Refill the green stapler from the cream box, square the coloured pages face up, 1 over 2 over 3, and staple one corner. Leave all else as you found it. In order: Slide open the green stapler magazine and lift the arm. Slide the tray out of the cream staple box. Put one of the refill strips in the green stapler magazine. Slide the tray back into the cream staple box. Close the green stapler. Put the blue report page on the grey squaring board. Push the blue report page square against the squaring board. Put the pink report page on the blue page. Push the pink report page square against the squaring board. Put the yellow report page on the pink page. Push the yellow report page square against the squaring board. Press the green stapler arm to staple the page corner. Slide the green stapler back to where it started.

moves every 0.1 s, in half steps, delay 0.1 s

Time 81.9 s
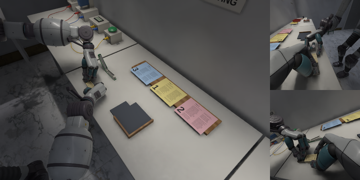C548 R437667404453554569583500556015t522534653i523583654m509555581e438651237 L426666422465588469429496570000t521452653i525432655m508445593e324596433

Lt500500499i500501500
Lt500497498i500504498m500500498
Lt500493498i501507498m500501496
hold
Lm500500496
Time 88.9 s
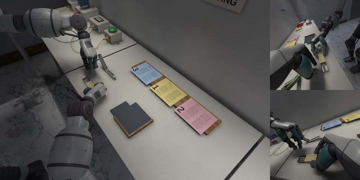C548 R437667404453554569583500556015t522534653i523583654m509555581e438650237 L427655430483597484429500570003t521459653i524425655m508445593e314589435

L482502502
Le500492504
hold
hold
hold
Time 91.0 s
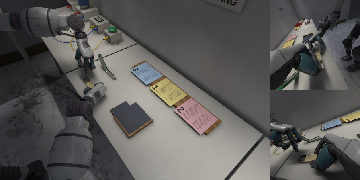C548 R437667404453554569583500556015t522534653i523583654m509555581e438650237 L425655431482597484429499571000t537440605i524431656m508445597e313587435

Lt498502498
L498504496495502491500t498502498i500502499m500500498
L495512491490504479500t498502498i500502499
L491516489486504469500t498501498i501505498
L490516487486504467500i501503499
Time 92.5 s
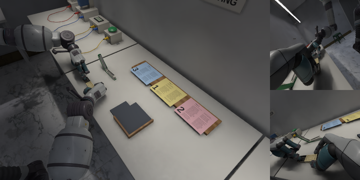C548 R437667404453554569583500556014t522534653i523583654m509555581e438650237 L423665423529588463446547570000t529446600i526440654m508446593e299599425

hold
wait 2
L500502500
L500504500
L500506500
L500506500
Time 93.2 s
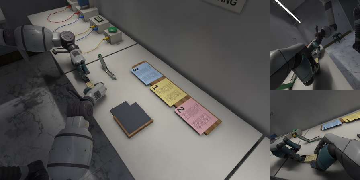C548 R437667404453554569583500556014t522534653i523583654m509555581e438650237 L423666423529588463446547570000t529446600i526440654m508446593e300599425

L500506500
hold
L500498500
L500498500
hold
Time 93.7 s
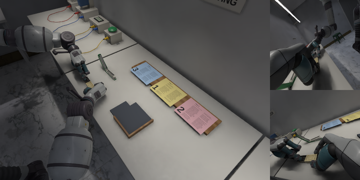C548 R437667404453554569583500556015t522534653i523583654m509555581e438650237 L423666423529588463446547570000t529446600i526440654m508446593e300599424

Li500501500
hold
hold
hold
hold
Li500501500
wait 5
L502500498
L504500498
L504502496
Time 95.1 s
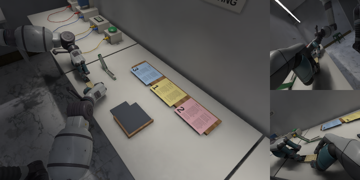C548 R437667404453554569583500556014t522534653i523583654m509555581e438650237 L424666423529588463446547570000t529445600i526440654m508446593e300599424

L504502496
hold
L502500498
hold
hold
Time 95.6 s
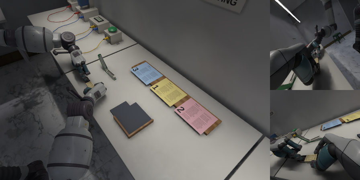C548 R437667404453554569583500556014t522534653i523583654m509555581e438650237 L424666422529588463446547570000t529445600i526440654m508446593e300600424

hold
L500498500
L500494500
L500488500
L500484502500500502500
L503482508506498513500i500501500
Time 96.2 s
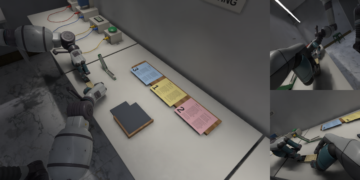C548 R437667404453554569583500556015t522534653i523583654m509555581e438650237 L424664422528588463446547570000t529445600i526440654m508446593e300599425

L506480513511498527500i500501500
L508476517514496535500i500501500
L508478519516496536500i500501500
L508478519516496534500
L508480519516496534500
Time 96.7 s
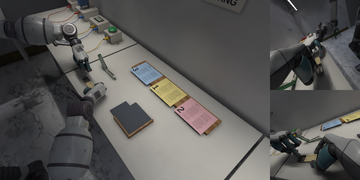C548 R437667404453554569583500556015t522534653i523583654m509555581e438650237 L425660426505596473435524572000t529445600i526440654m508446593e305591431

L506480517516494534500
L508482515514496533500
L505488511508498521500
hold
hold
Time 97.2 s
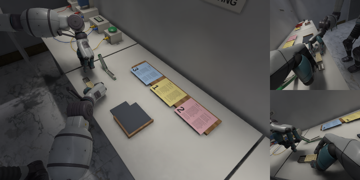C548 R437667404453554569583501556015t522534653i523583654m509555581e438650237 L425656431482597483429499571000t529446600i526440654m508446593e313588435

hold
Lt500499502i499496501
Lt499501519i497479505
Lt496521545i496455504
Lt492555550i496444500
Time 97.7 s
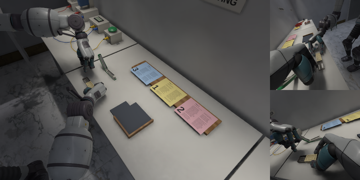C548 R437667404453554569583500556015t522534653i523583654m509555581e438650237 L425656431482597483429499571000t529445612i524428657m508446593e313588435

Lt494561531i498451495
Lt497545507i500470494
Lt499521497
hold
Li500496499
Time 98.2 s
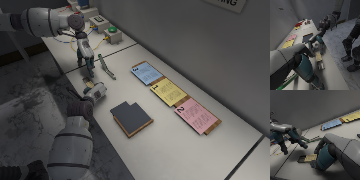C548 R437667404453554569583500556015t522534653i523583654m509555581e438650237 L425656431482597483429499571081t521512653i522375654m508446593e313588435

hold
hold
Lt506497501i500496499m500500501
Lt541472502i503487495m500501518
Lt570435487i509469483m497464555
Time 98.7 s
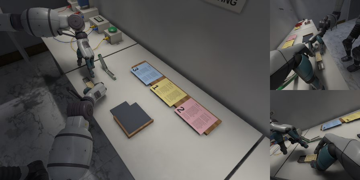C548 R437667404453554569583500556014t522534653i523583654m509555581e438650237 L425656431482597483429499571083t526511653i522369652m508446594e313588435

Lt565404462i511459472m497399552
Lt519394443i512464470m499376514
Lt479420453m501410481
Lt474460477i504493492m501464479
L500500500t487490496i500504504m500493494
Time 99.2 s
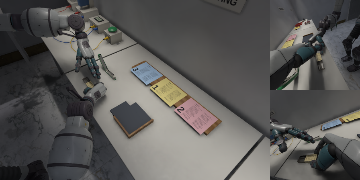C548 R437667404453554569583500556014t522534653i523583654m509555581e438650237 L425656431482597483429499571038t585380596i537323620m506320636e313588435

Lt497508508i492529525m500525515
Lt492525515i489566535m499583519
Lt479541513i491595524m501617478
Lt464551501i497582507m503592444
Lt466544492m502540444
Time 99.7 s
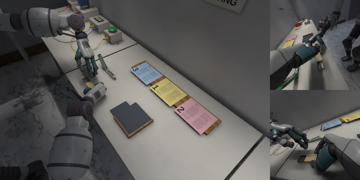C548 R437667404453554569583500556014t522534653i523583654m509555581e438650237 L425656431482597483429499571000t561407610i524408659m507427635e313588435

hold
Li500505498
Lt493503496
L498502496497500492500t497502498
L495508491492502481500t497501498i500501500e473500493
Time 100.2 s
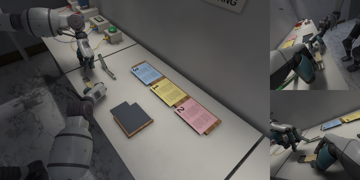C548 R437667404453554569583500556015t522534653i523583654m509555581e438650237 L425656430483597483429500571000t532444602i526440653m508445593e312588435

L492516487489504471500e462504488
L492516487486504467500t499500499
L492518487484504468500
L492518487484504468500
L492518487486504467500
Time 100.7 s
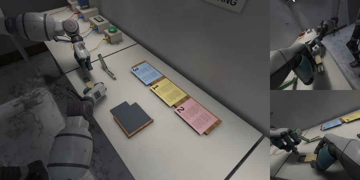C548 R437667404453554569583500556014t522534653i523583654m509555581e438650237 L425659427507596472435526572000t530445600i526440654m508445593e303592430

L492518487486504467500
L494520487489502471500
L496526486492502481500
L497522490495502491500
hold
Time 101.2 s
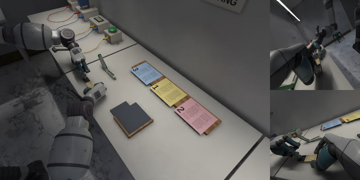C548 R437667404453554569583500556014t522534653i523583654m509555581e438650237 L424664423528588463446547570000t530445600i526440654m508445593e300599425

L500504500
hold
hold
hold
L500502500
L500504500
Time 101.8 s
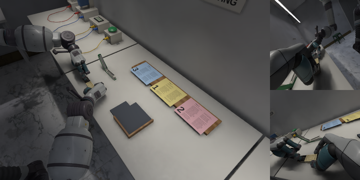C548 R437667404453554569583500556014t522534653i523583654m509555581e438650237 L424665423528588462446547570000t530445600i526440654m508445593e300599425

L500506498
L500506498
L500506500
hold
L500500500
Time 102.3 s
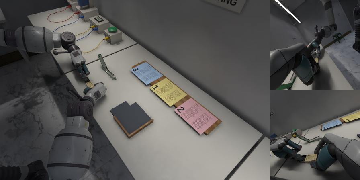C548 R437667404453554569583500556014t522534653i523583654m509555581e438650237 L424666422528588462446547570000t530445600i526440654m508445593e300600424

Li500501500
hold
hold
Li500502499
hold
hold
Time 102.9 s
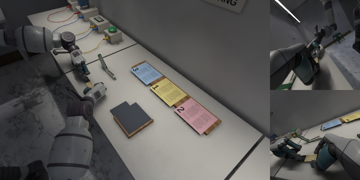C548 R437667404453554569583500556014t522534653i523583654m509555581e438650237 L424666422528588462446547570000t530446600i526440654m508445593e300600424

hold
Li500499500
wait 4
L500500502
Li500498501
L500500500
Li500499500
hold
Li499501500
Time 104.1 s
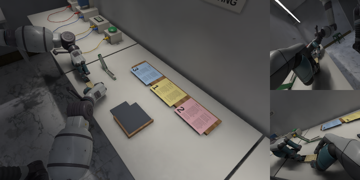C548 R437667404453554569583500556014t522534653i523583654m509555581e438650237 L424666423528588462446547570000t530446600i526440654m508445593e300600424

Li499499500
Li499500500
Li500501499
Li499500500
L502500500
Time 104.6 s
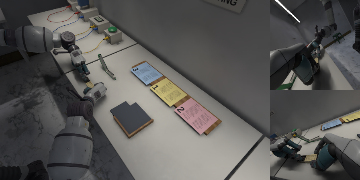C548 R437667404453554569583500556014t522534653i523583654m509555581e438650237 L424666423528588462446547570000t530445600i526440653m508445593e300600424

L504500498i499498501
Li500502499
L502500498i500502499
L502500498
L504500498
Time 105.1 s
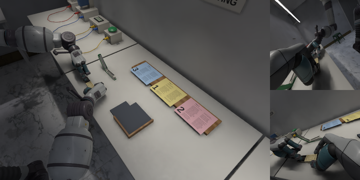C548 R437667404453554569583500556014t522534653i523583654m509555581e438650237 L425666422528588462446547570000t530446600i526440654m508445593e300600424

Li500499500
hold
hold
L500498500
L500494500
L500488500
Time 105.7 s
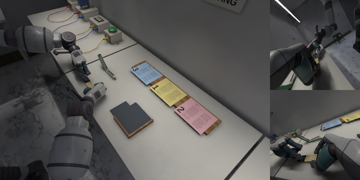C548 R437667404453554569583500556014t522534653i523583654m509555581e438650237 L425666422528588462446547570000t530446600i526440654m508445593e300600424

L500486500502500502500
L501482508506498513500
L504480514511496527500
L506476519514496535500
L506478519516496536500
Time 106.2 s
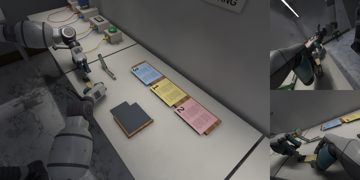C548 R437667404453554569583500556014t522534653i523583654m509555581e438650237 L425661424514594469438533571000t530446600i526440654m508445593e302594429

L506478519516496534500
L506480517516494534500
L506480519514494535500
L506480517514496533500
L505488511510498521500
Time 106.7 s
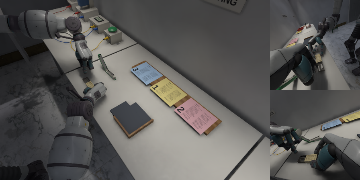C548 R437667404453554569583500556014t522534653i523583654m509555581e438650237 L425656430485597482429503571000t530446600i526440654m508445593e311588435

hold
L498500500
hold
hold
hold
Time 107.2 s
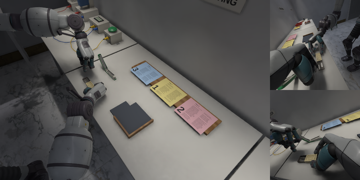C548 R437667404453554569583500556014t522534653i523583654m509555581e438650237 L425655431482597484429499570000t530446600i526440654m508445593e312588435

Lt500499502i499495501
Lt499500519i497479505
Lt496520545i496457505
Lt493554550i497447501
Lt494561531i499453496
Lt497544507i500470494
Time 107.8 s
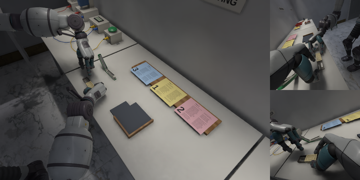C548 R437667404453554569583500556014t522534653i523583654m509555581e438650237 L425655431482597484429499570056t523492655i522385657m508445593e312588435

Lt499521497
Lt499509498
Lt499505499
hold
L500502498498500502500t500492501i499503501
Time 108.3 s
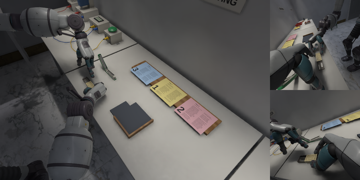C548 R437667404453554569583500556014t522534653i523583654m509555581e438650237 L425655431482597484429499570086t521514652i522370653m508445593e312588435

L502504496496502504500t500488502i499507502
L501504492495502507500t500486501i499510502
L503504492495502507500i500511501
L501506492497502506500i500510500
L501506492497504506500i500509499
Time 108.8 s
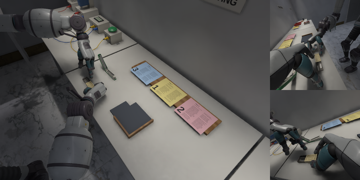C548 R437667404453554569583500556014t522534653i523583654m509555581e438650237 L425657429477595480430498572061t521497655i521385655m508445593e316589435

L501504492497504506500t500499498i500509500e516500502
L501504492495502507500t500495500i500510500e516500502
L501506492495502507500t500492500i500511500
L501508492495502507500t500490500i500511500
L503506492497502506500t500490500i501510500
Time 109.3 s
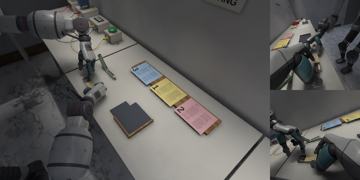C548 R437667404453554569583500556014t522534653i523583654m509555581e438650237 L425658426471593477432497573046t521490653i521402655m508445593e320590435

L501504492497502506500t500490500i501510500
L501504490495504507500t500490500i501511500
L501504492495504507500t500490500i501511500
L501506492495502507500t500490500i501511500
L501506492497502506500t500490500i501511500
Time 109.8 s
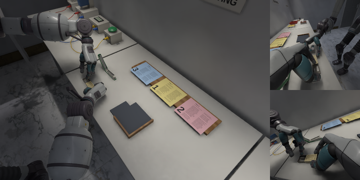C548 R437667404453554569583500556014t522534653i523583654m509555581e438650237 L425659424465590474434496575022t521475653i523418655m508446593e324592435

L501506492497502506500t500489500i501511500
L501506494496502504500t500489500i501505500
L501508494t500489500i500504500
L502510496t500498499i500504499
L502510496t501488496i502515495m500500498
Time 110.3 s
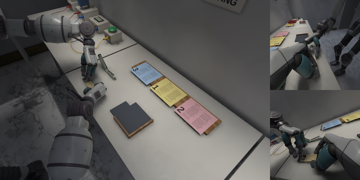C548 R437667404453554569583500556014t522534653i523583654m509555581e438650237 L425661422462588472435496576002t521460653i524429655m508446593e326594434

L502508496t500498500i500500501m500500501
L502508498t499499501i499495502m500500501
L502508498t500500502i499493502
L500508498
L500506500t500498500
